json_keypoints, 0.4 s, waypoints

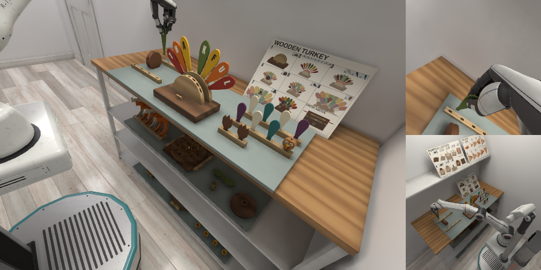R 783 450 1057, 6 1 -100, 98 18 6, 1, tips 22 55 177, 29 78 177, 6 76 177, -14 57 94, -31 56 85. Base. Camera 219 -557 1297, 54 54 -65, 77 -62 12
{"arm": {"points": [775.8, 448.9, 1176.9, 772.9, 447.8, 1056.5, 793.1, 451.6, 1057.8], "thumb": [21.7, 55.1, 176.5], "index": [28.9, 77.7, 177.4], "middle": [5.9, 76.3, 177.2], "ring": [-14.0, 57.2, 94.0], "little": [-30.6, 55.7, 85.0]}, "base": [0.0, 0.0, 0.000]}

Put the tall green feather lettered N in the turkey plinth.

{"arm": {"points": [812.6, 355.5, 1219.8, 810.7, 350.6, 1099.5, 830.3, 354.4, 1100.7], "thumb": [21.4, 70.1, 171.7], "index": [29.3, 69.0, 174.3], "middle": [5.5, 69.9, 173.5], "ring": [-14.1, 57.3, 94.2], "little": [-30.4, 55.7, 85.0]}}
